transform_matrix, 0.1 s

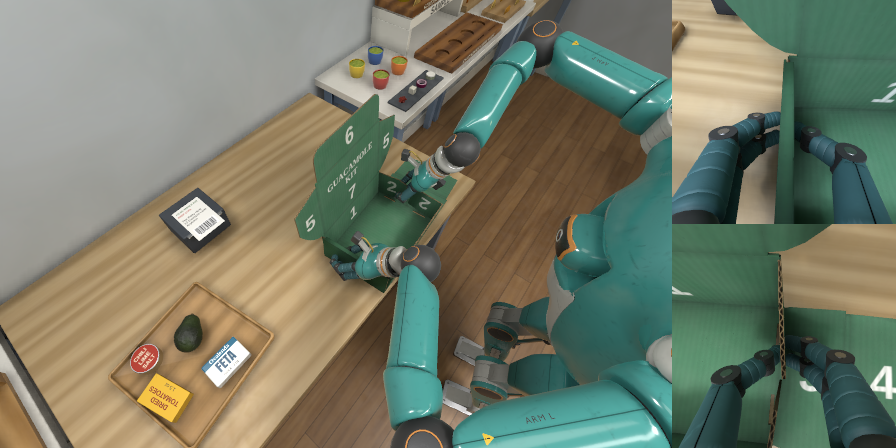R 518 -116 852, 46 0 -89, -2 -100 -1, 0, tips 0 -7 144, 12 7 146, -12 7 147. L 569 139 856, 74 -8 -67, -14 -99 -4, 5, tips 0 14 144, 12 -9 145, -12 -8 145. Base. Camera 403 473 1564, 26 -49 -83, -89 -46 -1
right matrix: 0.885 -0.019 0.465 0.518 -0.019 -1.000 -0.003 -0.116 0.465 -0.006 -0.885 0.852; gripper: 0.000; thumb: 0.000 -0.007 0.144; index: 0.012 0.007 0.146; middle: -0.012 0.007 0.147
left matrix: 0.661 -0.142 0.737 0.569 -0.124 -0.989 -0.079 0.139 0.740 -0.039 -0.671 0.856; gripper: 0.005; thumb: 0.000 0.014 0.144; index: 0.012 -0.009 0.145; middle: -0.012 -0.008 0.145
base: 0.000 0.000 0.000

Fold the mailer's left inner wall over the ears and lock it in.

right matrix: 0.892 -0.019 0.451 0.517 -0.020 -1.000 -0.004 -0.117 0.451 -0.005 -0.892 0.848; thumb: 0.000 0.014 0.131; index: 0.012 -0.005 0.141; middle: -0.012 -0.017 0.132
left matrix: 0.645 -0.141 0.751 0.569 -0.130 -0.989 -0.074 0.139 0.753 -0.050 -0.656 0.841; gripper: 0.000; thumb: 0.000 0.008 0.142; index: 0.012 -0.005 0.144; middle: -0.012 -0.004 0.144
